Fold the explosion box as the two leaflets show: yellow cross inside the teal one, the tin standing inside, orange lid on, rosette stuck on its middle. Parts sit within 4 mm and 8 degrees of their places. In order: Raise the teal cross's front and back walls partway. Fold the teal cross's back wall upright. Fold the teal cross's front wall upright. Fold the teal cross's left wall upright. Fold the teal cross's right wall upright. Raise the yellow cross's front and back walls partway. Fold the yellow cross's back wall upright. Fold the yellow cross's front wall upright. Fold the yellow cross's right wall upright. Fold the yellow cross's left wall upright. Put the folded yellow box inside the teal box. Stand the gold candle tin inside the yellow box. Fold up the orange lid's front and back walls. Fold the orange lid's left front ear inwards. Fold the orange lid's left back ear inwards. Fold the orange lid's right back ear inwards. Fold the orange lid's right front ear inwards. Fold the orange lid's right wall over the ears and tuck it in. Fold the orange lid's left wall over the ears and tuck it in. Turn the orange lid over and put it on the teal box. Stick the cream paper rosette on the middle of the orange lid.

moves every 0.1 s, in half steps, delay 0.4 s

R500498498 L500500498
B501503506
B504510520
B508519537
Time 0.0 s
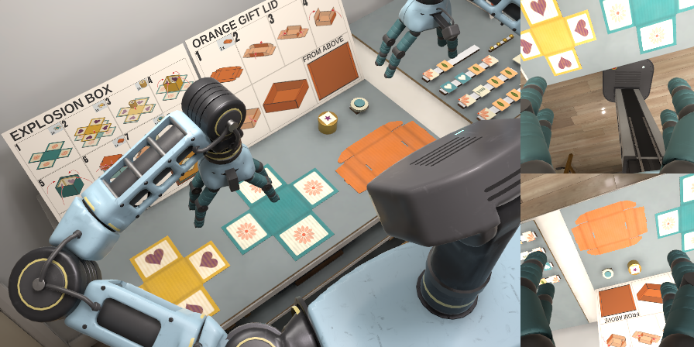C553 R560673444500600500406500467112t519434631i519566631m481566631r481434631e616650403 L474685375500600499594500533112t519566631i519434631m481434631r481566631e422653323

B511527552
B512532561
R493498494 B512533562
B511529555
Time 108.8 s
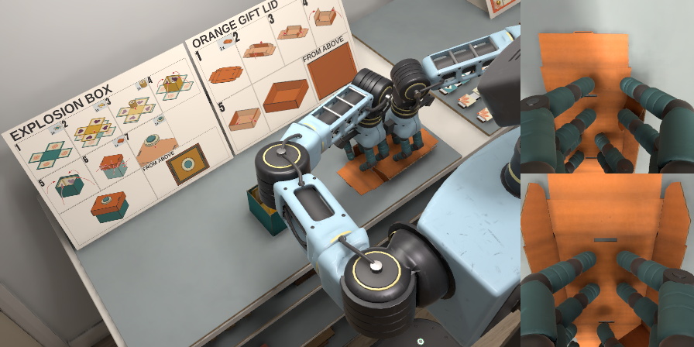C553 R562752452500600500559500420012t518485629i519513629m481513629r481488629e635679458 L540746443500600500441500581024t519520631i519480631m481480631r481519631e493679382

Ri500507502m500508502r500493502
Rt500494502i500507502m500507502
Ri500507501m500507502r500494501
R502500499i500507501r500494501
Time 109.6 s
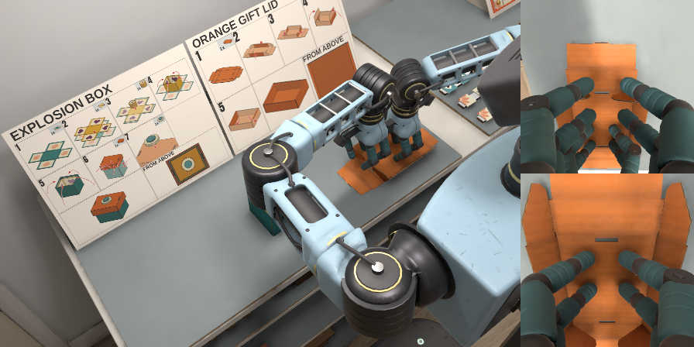C553 R561751452500600501559500420023t519481631i519520631m481520631r481480631e635678458 L540741439500600500441500581024t519520631i519480631m481480631r481519631e491678381

R543480608m500495499r500504499 L525498508
R541500614 L548500523
R530536584i500498500 L566500533500500498500
R517568546t500501500 L570504534500498498500
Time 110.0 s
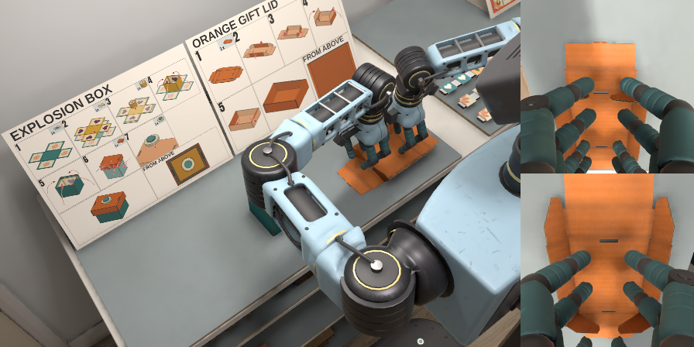C553 R564742457500600501560500420030t518477632i519523632m481524632r481477632e640674457 L540741439500600500441500581024t519520631i519480631m481480631r481519631e491678381

R507566514 L548532521
L519560505
L499566496
R502502492 L494554492
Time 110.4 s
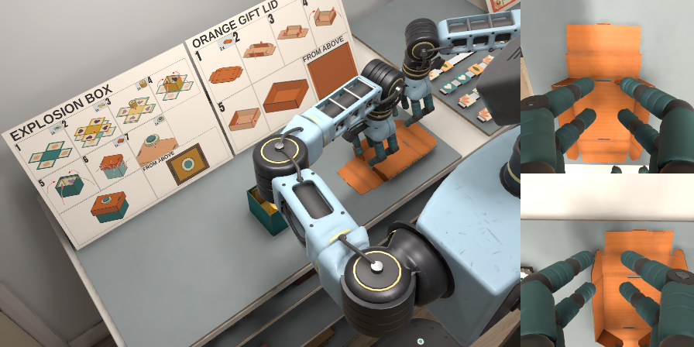C553 R570744473500600499560499420024t518480631i519520631m481520631r481480631e643675456 L548741443500600499441501581024t519520631i519480631m481480631r481519631e500678386

R515500475 L494532492
R526498453
R521492433
R502486426
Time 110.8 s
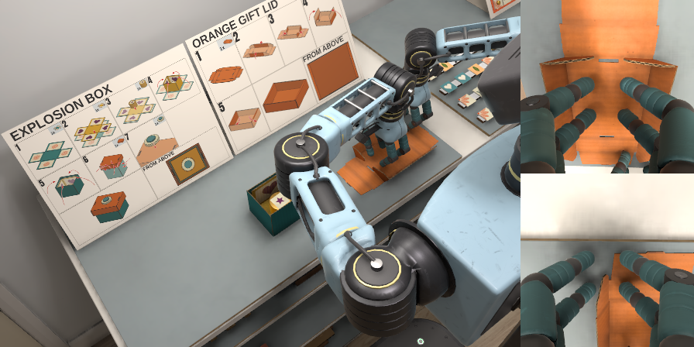C553 R571751475500600500560500420023t518480631i519519631m481520631r481480631e642676456 L552749445500600499440501580024t519520631i519480631m481480631r481519631e503682386

R472486439e482494508
R448490460r500501500 Lm500499500
R446496484
R457500499r500501500
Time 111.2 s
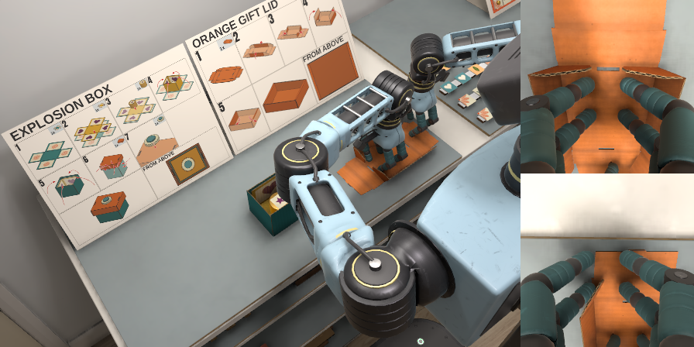C553 R574750467500600501560501420023t518480631i519519631m481520631r481480631e647676455 L551752445500600500440500580023t519520631i519480631m481481631r481519631e503683386

R476502506 Li500500501
Lr500501500
hold
R501494496
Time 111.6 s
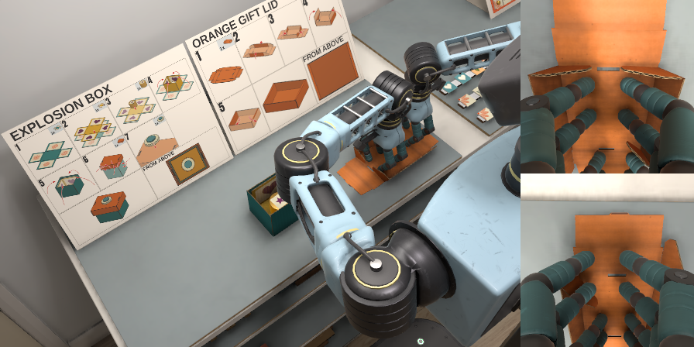C553 R567749461501600500559500420023t518480631i519519631m481520631r481481631e640676457 L551752445500600500440500580023t519520631i519480631m481481631r481519631e503683386

R518466492
R539440485r500499500
R564442477
R580464469
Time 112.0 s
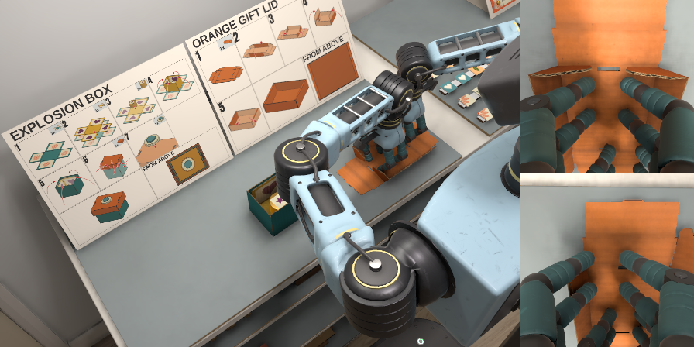C553 R565749462500600500560500420023t518480631i519519631m481520631r481481631e639676457 L551752445500600500440500580023t519520631i519481631m481480631r481520631e503683386

R590486463 Lt500499500
R588502463 Lr500499500
R565538473
R532570488
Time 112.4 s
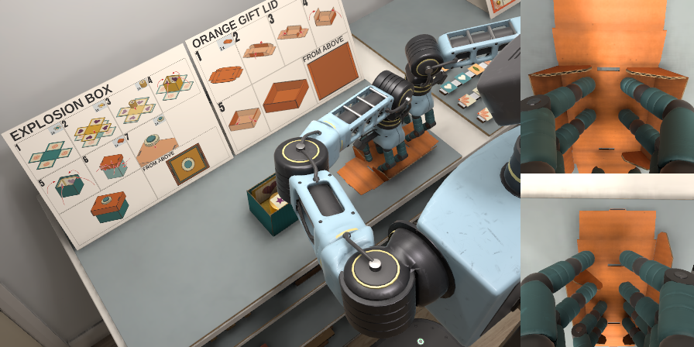C553 R572742460500600501560501420023t518480631i519519631m481520631r481481631e649673454 L551752444500600500440500580023t519520631i519481631m481480631r481520631e503683386

R495566513
R469538533 Li500498500
R446506536
R432490522e439502530
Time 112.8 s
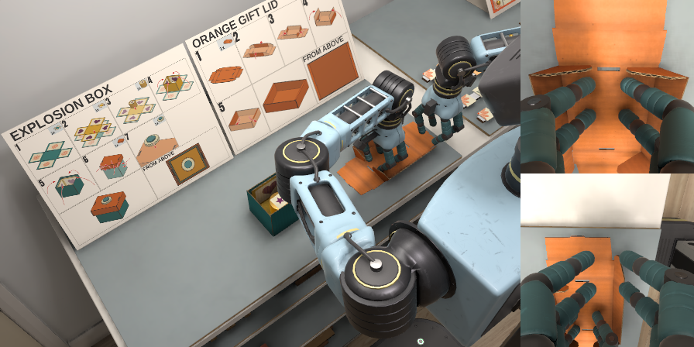C553 R585744455500600501560501420023t518480631i519519631m481520631r481480631e659673449 L551752444500600500440500580023t519520631i519481631m481480631r481520631e503683386

R435486488e442498526 Lt500499501i500499501r500501500
R448490460e452502519
R471496451
R490500456m500499499
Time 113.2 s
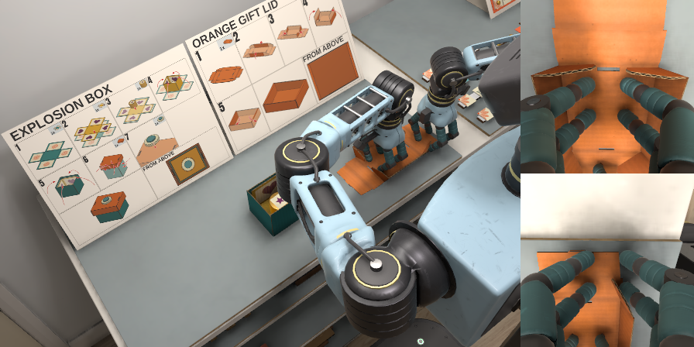C553 R580750460501600500560500420023t518480631i519519631m481520631r481480631e651675453 L551752445500600500440500580023t519519631i519480631m481480631r481519631e503683386

hold
R502500486
hold
R500494500
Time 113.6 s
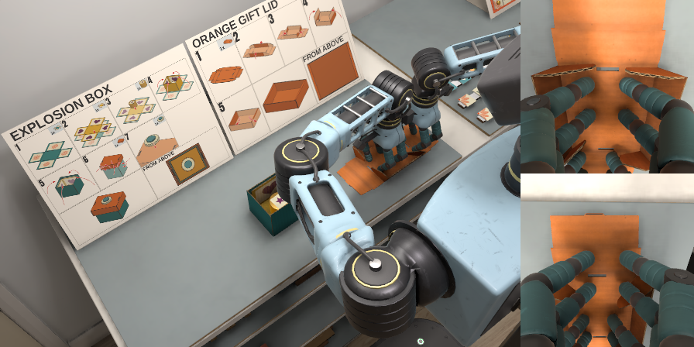C553 R572749455501600501560500420023t518480631i519519631m481520631r481480631e646676455 L551751445500600500440500580023t519519631i519480631m481480631r481520631e503683386

R499466518m500501501
R499440535 Lt500500499
R500444533
R499466518 Li500499500
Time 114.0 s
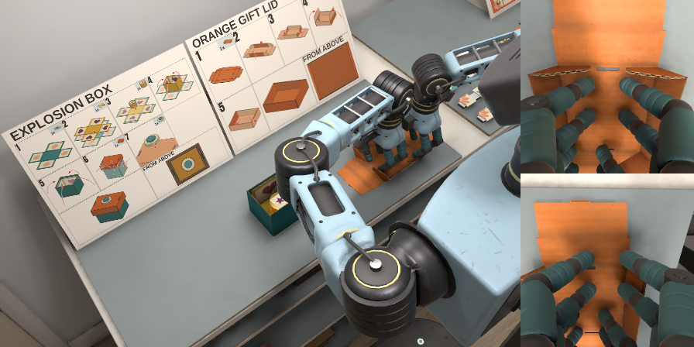C553 R572749452500600500560500420023t518480631i519519631m481519630r481480631e646676455 L551751445500600500440500580023t519519632i519480631m481480631r481520631e503683386

hold
hold
hold
Lt500501501
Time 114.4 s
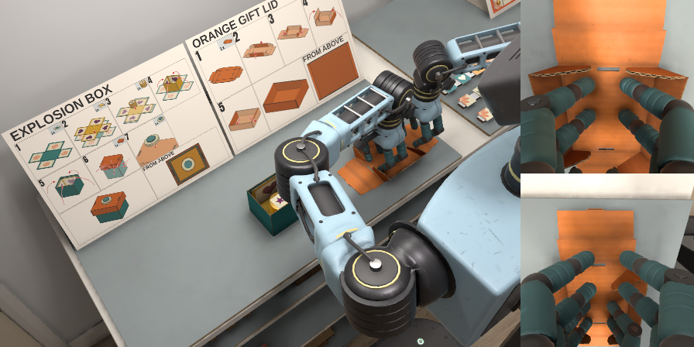C553 R572742457500600500560500420023t518480631i519519631m481520631r481480631e647673455 L551752444500600500440500580022t519519631i519481631m481480631r481520631e503683386

hold
Li500498501m500501500
R498500500
hold
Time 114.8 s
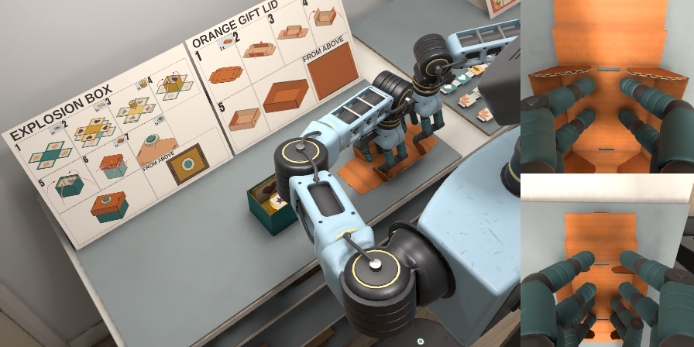C553 R572741458500600500560500420023t518480631i519519631m481520631r481480631e647673455 L551752444500600500440501580022t519519630i519481631m481480631r481520631e503683386

hold
Lt500502501
hold
hold
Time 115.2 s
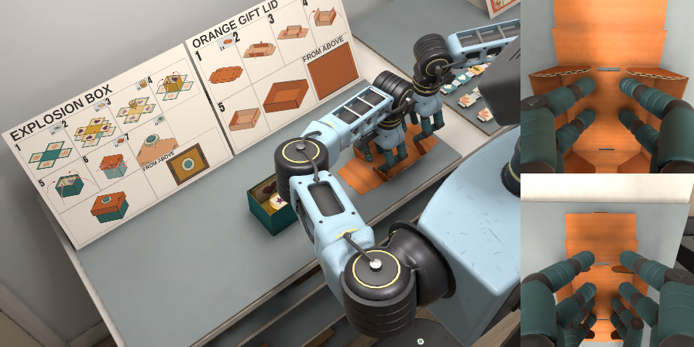C553 R572741458500600500560500420023t518480631i519519631m481520631r481480631e647673455 L551752444500600500440500580022t519519631i519481631m481480631r481520631e503683386

R507496504501482513500t500503499i500497499m500496499r500503499 L499458498t500516501i500484501m500487501r500512501
R516494510502464523500t500509497i500487496m500487496r500512496 L497420497500500498500t500530499i500468499m500475500r500524500
R525492515504450532500t500504499i500496499m500495499r500504499 L495418495507500489500t500538498i500462498m500465500r500534500
R527492515507444537500t500509497i500487495m500487495r500513495 L494450490515502481500t500533499i500466499m500464500r500535500
R527492515507444537500t500500501i500500501m500499501r500500501 L492484490519502474500t500532493i500464491m500459491r500540491
R525494517507444537500t500505498i500491497m500491497r500508497 L488498491520502472500t500536483i500461483m500457482r500543482
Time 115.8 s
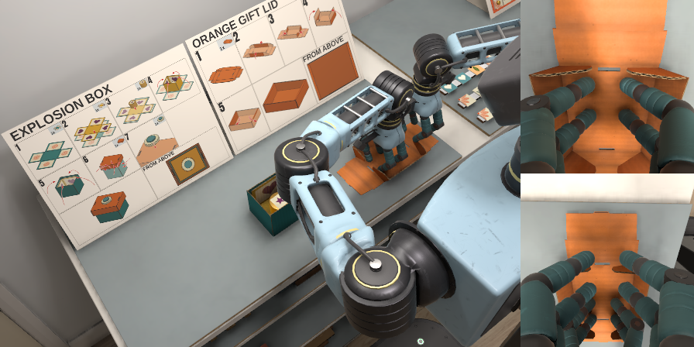C553 R572741458497600500563502423021t518482631i519518631m481518631r481481631e651673453 L551749445500600500440500580036t519527632i519474632m481476632r481524631e502681386

R524494519505444536500t500495502i500507503m500507503r500494503 L491502494514500479500t500527484i500469482m500467481r500534481
R526494519505444536500r500494503 L495500495t500518487r500521486
R526492521507444539500 Lt500507495r500509493
R526494519507444539500 Li500496497
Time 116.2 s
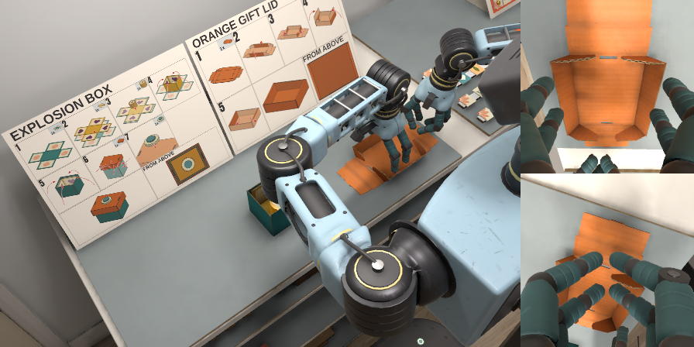C553 R576740461477597499582519446005t518489629i519509628m481509628r481490628e664671446 L550741444510599508441500581112t519570628i519432628m481433630r481566629e492680382

R526494519507444539500
R524494520507444537500
R524494520507444537500
R522492520507442537500
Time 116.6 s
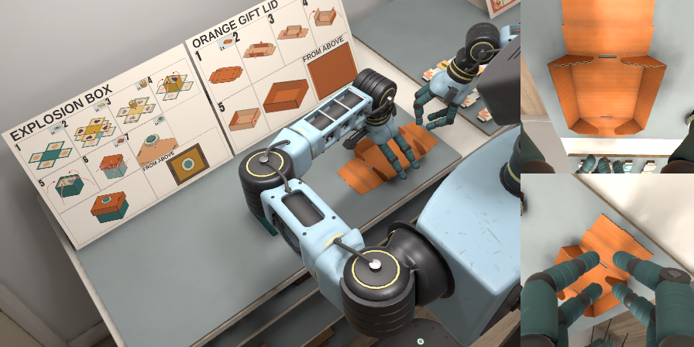C553 R580739465458591491589538475014t518485631i519514630m481514631r481485631e672670439 L550741444517598512441500580112t519593614i519410616m481409615r481591615e489681379

R524494520505442538500
R522492520505442538500
R522494518505444538500
R520494518505446536500
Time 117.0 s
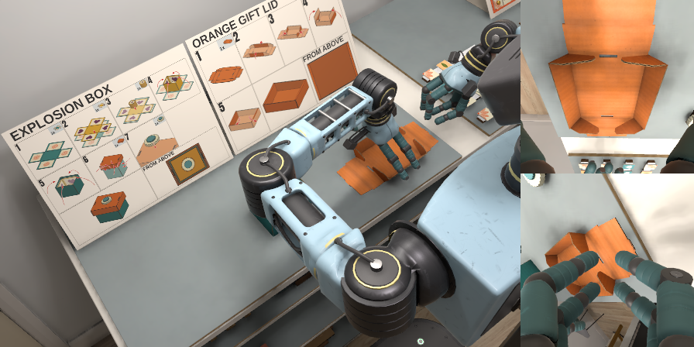C553 R584738468445581478582557504015t518484631i519515631m481515631r481485631e673670437 L550741443517598512441501580112t519594613i519406613m481409615r481593614e489681379

R514494512506462526500
hold
hold
hold
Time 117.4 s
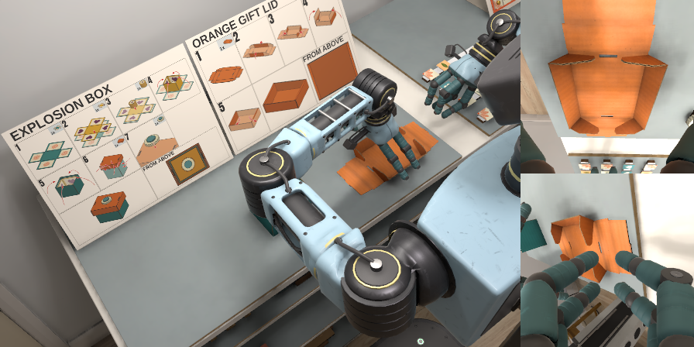C553 R588737471439569461563572529015t518484631i519515631m481515631r481485631e670672441 L550741444517598512441501580112t519594613i519406613m481409615r481593614e489681379

hold
R499498498500500500500
L499518498t500487508i500513508m500513508r500487508
L499552496501498502500
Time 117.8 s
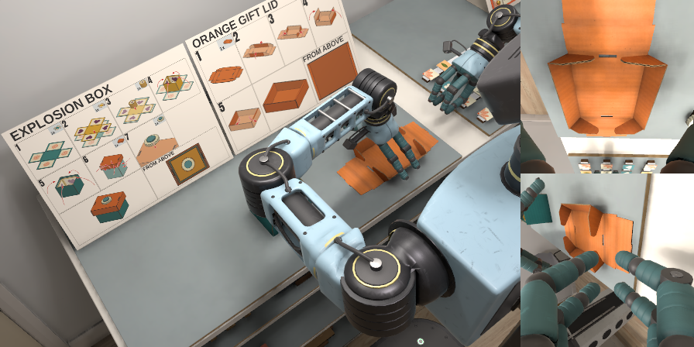C553 R589736472438564454551577538015t518484631i519515631m481515631r481485631e668673442 L550741444517598512441501580112t519594613i519406613m481409615r481593614e489681379

L499564496i500512507m500513508r500487508
L500548494t500489507i500512508m500511507r500488508
Lt500488508i500513508m500513508r500488508
Lt500488508i500512508m500512507r500488508
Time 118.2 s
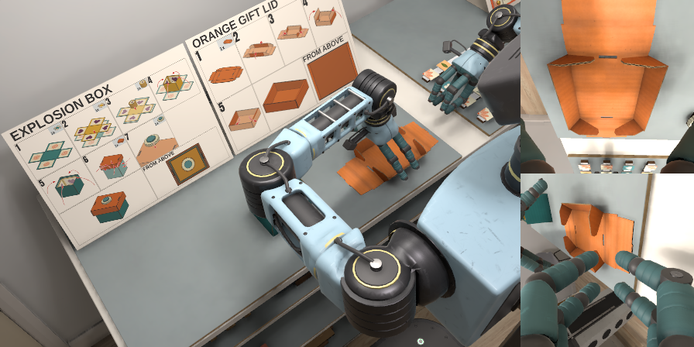C553 R589736472438564454551577538015t518484631i519515631m481515631r481485631e668673442 L550744444517598512440501580112t519585620i519414619m481416620r481585619e490683379

Lt500487506i500512507m500512505r500487506
Lt500499500i500499499m500499499r500487503
R500500498 Lt500502499r500487502
Lt500498501i500506502m500508503r500499501
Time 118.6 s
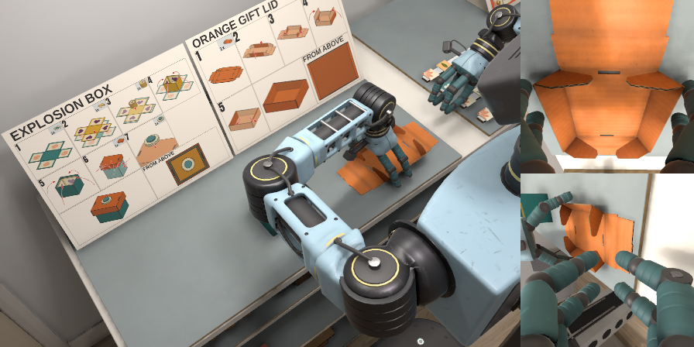C553 R589736472438564454551577538015t518484631i519515631m481515631r481485631e668673442 L550750443516598513440500580112t519572628i519427627m481429628r481572628e490685379

Lt500490504i500517507m500520506r500491504
Lt500483506i500527509m500530507r500482505
Lt500484505i500527507m500529505r500477505
Lt500485503i500524504m500525501r500477502
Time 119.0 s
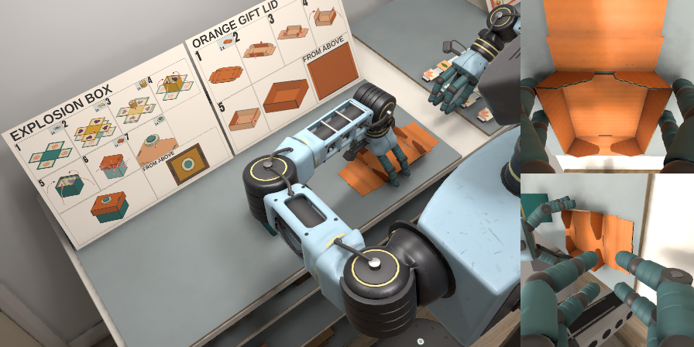C553 R589736473438564454551577538015t518484631i519515631m481515631r481485631e668673442 L550750443516598513440500580112t519570629i519428627m481430629r481560631e490685379

Li500518502r500478502
Lm500522500
Li500518502m500523500
hold
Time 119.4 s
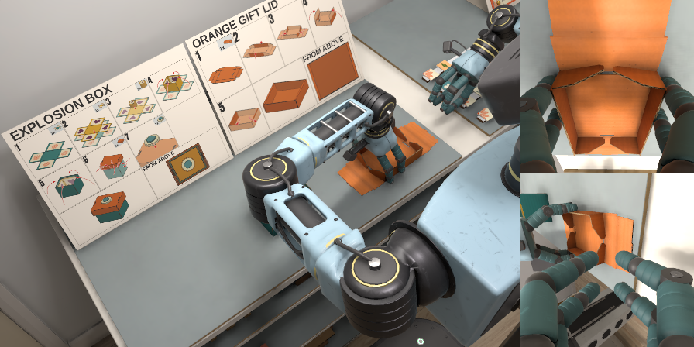C553 R589736473438564454551577538015t518484631i519515631m481515631r481485631e668673442 L550750443516598513440500580094t519556634i519446634m481447634r481554634e490685379

R502498499 L502492500
R515500512500498500500 L516458510
R529500526500496500500 L530418520
R525500523 L529388518
R514502512 L520376509
R490510491500498498500 L506374500
R471520474 L501384496
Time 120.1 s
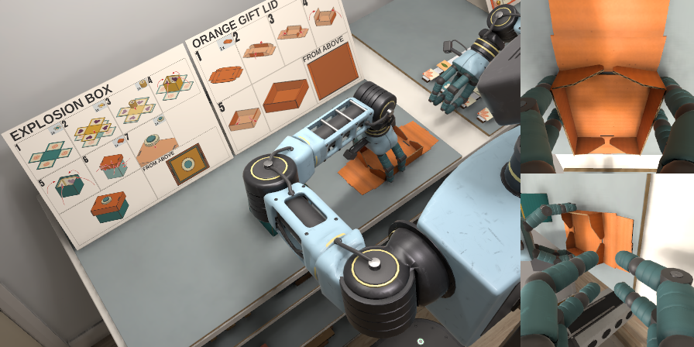C553 R590736474438564454551577538015t518484631i519515631m481515631r481485631e668673443 L551747444516598513440499580094t519556634i519446634m481448633r481554634e492683381

R449528456e489500510 L499418496
R435530446e487504509 L499462498
R443524455e487504509 L500522498
R456516464 L504568501i500519502m500521501r500480502
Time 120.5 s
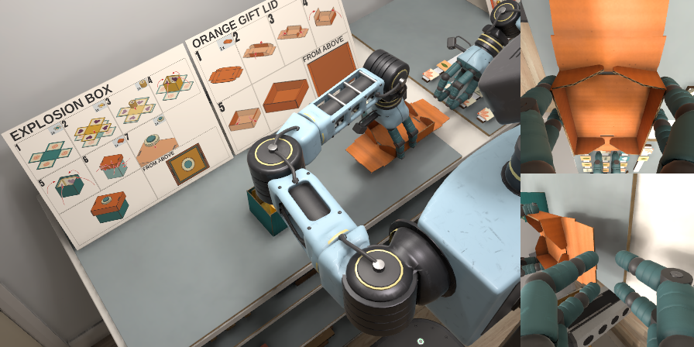C553 R592737476439564453551577539015t518484631i519515631m481515631r481485631e666674443 L554727446516598513440499580094t519556634i519446634m481448633r481555634e493674383

R473510477 L504600499
R486508488502500500500t500497501 L500602498
R489510487499500504500 L503596497
R488514489496500509500r500497500 L501588496
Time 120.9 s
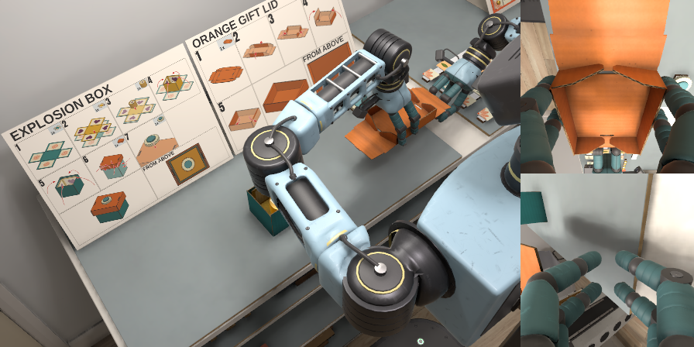C553 R583742469439563452551577538013t518486630i519515631m481515631r481486631e664675445 L554722446516598513440499580094t519556634i519446634m481448633r481555634e493673383

R490510489490500516500t500496501r500498500 L501572496
R486506488487500519500t500496501 L499558498
R485500486487500517500t500495501 L499546498
R482496483490500514500 L499532498
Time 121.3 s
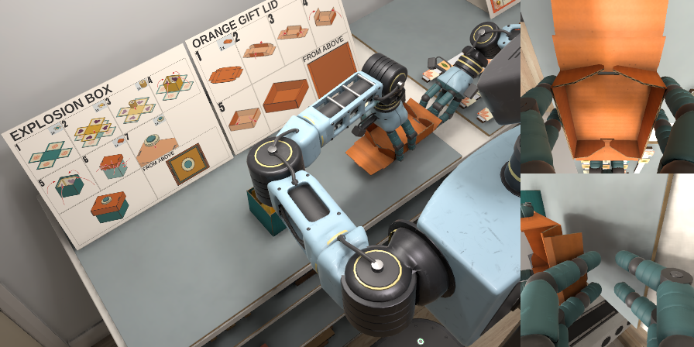C553 R581744467439563452550578538013t518486631i519515631m481515631r481486631e664676445 L554738446517598513440500580094t519556633i519446634m481448633r481555634e494681382

R480498481494500509500 L501520496
R478500480498500501500t500501500 L501512496
R482500483509500490500t500503499i500496499
R485500488519500476500t500503500i500494499m500495499 L500506498
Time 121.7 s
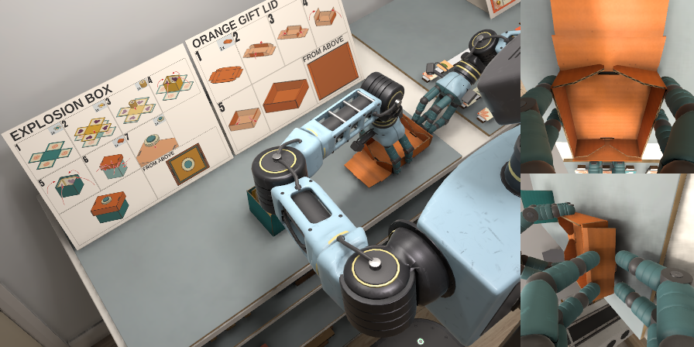C553 R578745465433553448542585532017t518483631i519516631m481516631r481484631e662678446 L554748447516598513440500580094t519556633i519446634m481448633r481555634e495685382

R488498489527500466500t500502500i500493499m500493499
R490496491530500462500i500492498m500492498r500501500
R492496492531500460500t500502499m500492497r500503499 L499504498
R491500494531500460500t500500499i500496499m500497499r500500501
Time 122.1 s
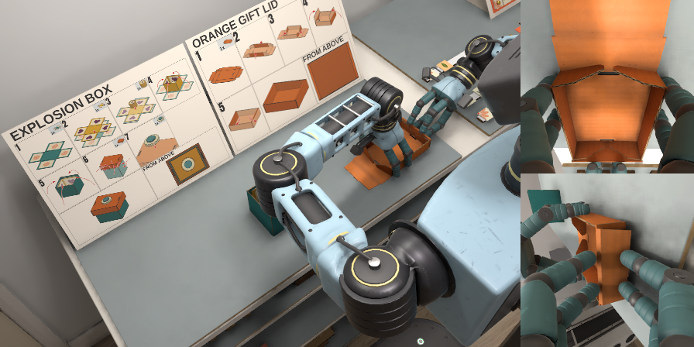C553 R575746463433554448543584533021t518483631i519521632m481520632r481484631e662678446 L554749446517598513440500580094t519556633i519446634m481448633r481555634e495685382

R491502494531500458500t500499500
R490504491533500459500t500499501r500499501
R490504491533500459500
R491506494533500461500e465484524
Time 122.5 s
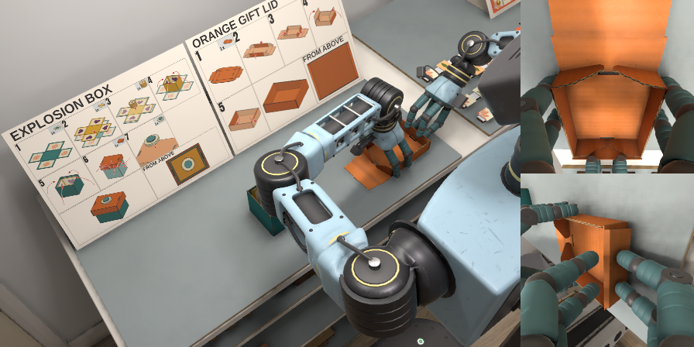C553 R574746462447574459559567545015t518485631i519516631m481515631r481485630e662674446 L554750446516598513440500580094t519556633i519446634m481448633r481555634e495685382

R491508494533500461500e458488527
R491512494533500461500m500501500e447490530
R493514494533500459500
R493512494531500460500
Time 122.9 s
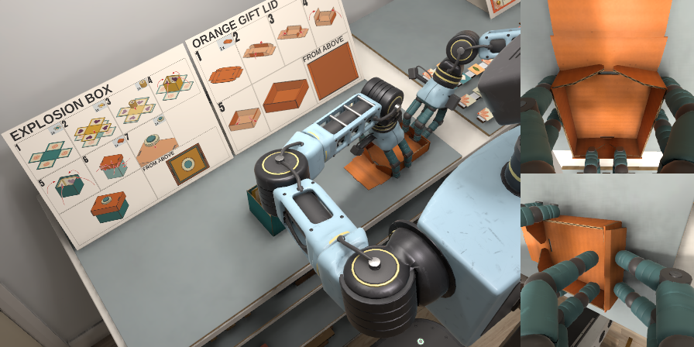C553 R574748461467590473572543555015t518484631i519515631m481515631r481484631e659673449 L554750446516598512440500580094t519556633i519446634m481448633r481555634e495685382

R495508497521500472500
R497504497512500485500 Lt500489502i500517502r500479502
hold
hold
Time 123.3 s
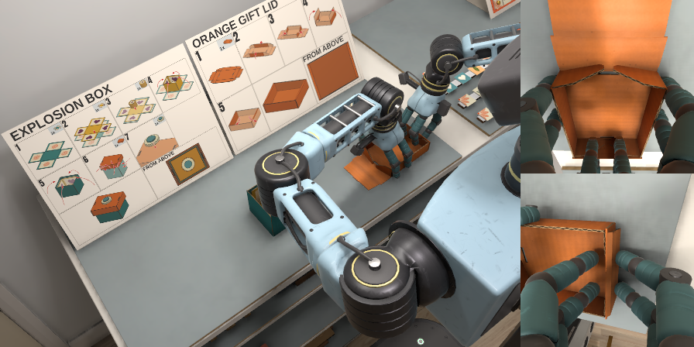C553 R573750461488599490578516561015t518484632i519515631m481516631r481484631e650671454 L554750446516598512440500580094t519556633i519446634m481448633r481555634e495685382

hold
R500502498503500497500t500506500m500495500r500506500
R502502500506500493500i500499500
Rt500507500m500499500r500506500
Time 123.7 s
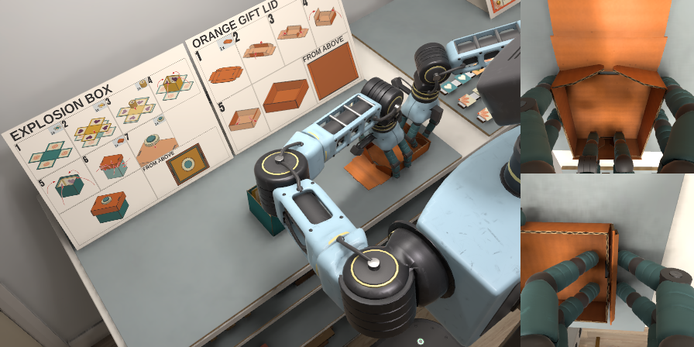C553 R573751461497600497579504561016t518484632i519516631m481516631r481484631e647671455 L554750446516598512440500580094t519556633i519446634m481448633r481555634e495685382

Rt500507499m500501500r500506500
Rt500507499r500506499
Rt500503499i500498499m500497499r500502499
Rt500508496i500485494m500484494r500513493
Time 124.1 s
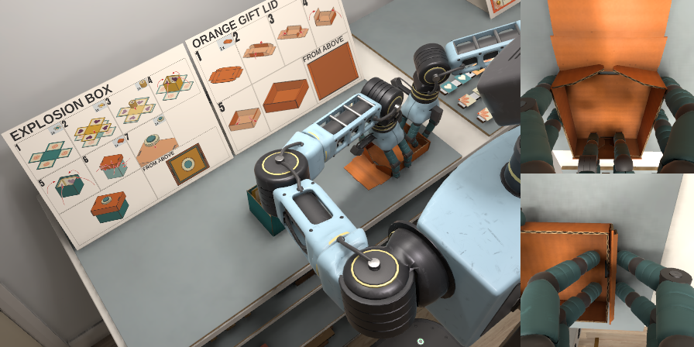C553 R573751461499600499579502561012t518487632i519516631m481514632r481489631e646671456 L554750446516598512440500580094t519556633i519446634m481448633r481555634e496685382

Rt500515491i500473486m500472486r500525485
Rt500521487i500468480m500467480r500531478
Ri500471482m500470481r500530479
Rt500515492i500476487m500475486r500525485
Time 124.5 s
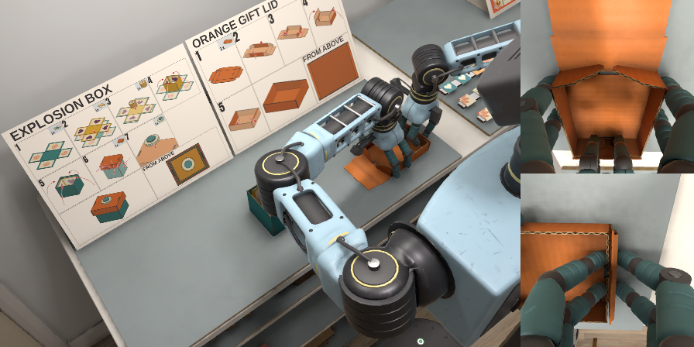C553 R573751461500600500579500561006t518493631i519515631m481515631r481492631e645671456 L554750446516598512440500580094t519556633i519446634m481448633r481555634e496685382

R500500498503500497500t500511495i500482492m500482491r500519490
R500500498506500493500t500507497i500487495m500487494r500514494
R500502498509500490500t500505498i500491497m500490496r500510496
R500502498509500490500t500504499i500493498m500493497r500508497
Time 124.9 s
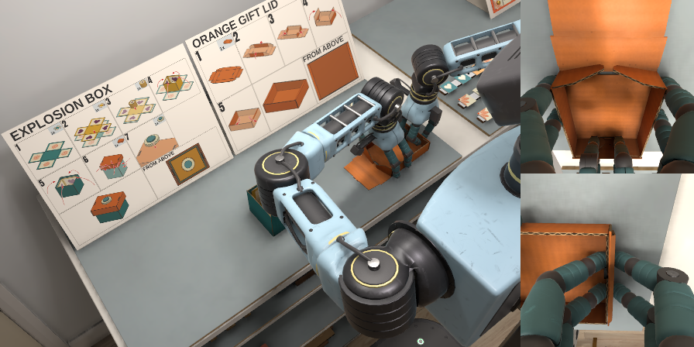C553 R573751461500600500579500561000t518495630i519511630m481510630r481494630e645671456 L554750446516598512440500580094t519556633i519446634m481448633r481555634e496685382

R500504498509500490500t500502499i500495498m500494498r500506498
R502504500506500491500i500495498m500495498r500505498
Rt500501499i500496498m500495498r500504498
R502506500503500497500t500501500m500496498r500503499
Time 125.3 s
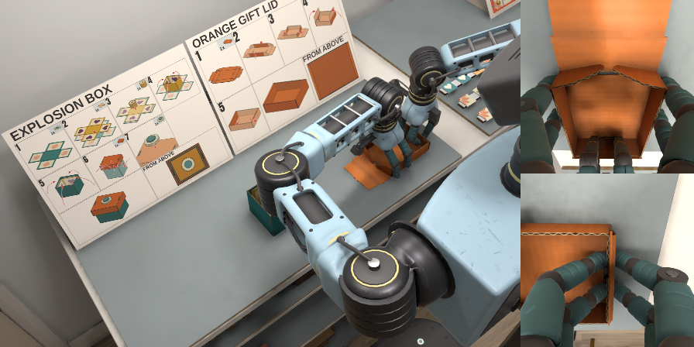C553 R573751461504600503579495561002t518494630i519512631m481511631r481494630e643671456 L554750446516598512440500580094t519556633i519446634m481448633r481555634e496685382

Ri500497498
Rt500501500
Ri500497499r500502500
Rm500497499
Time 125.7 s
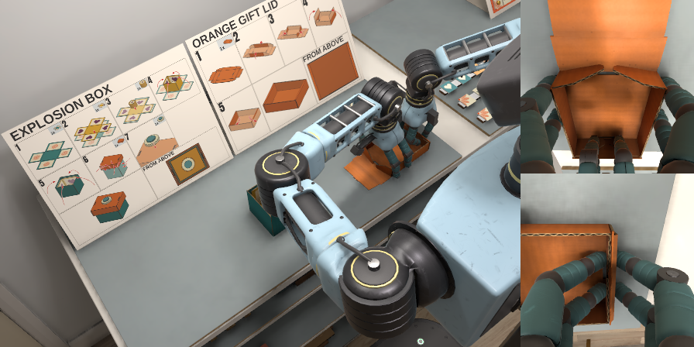C553 R573751461508600506579491561003t518494630i519513631m481512631r481493630e641671457 L554750446516598512440500580094t519556633i519446634m481448633r481555634e496685382

R502504500500502500500t500501500i500498499m500498499r500501500
R504504501497502505500t500500501i500499500m500499500r500500499
R506484501491500510500t500498500i500502500m500502500r500498500
R507450504489500512500t500495500i500504500m500504500r500496500
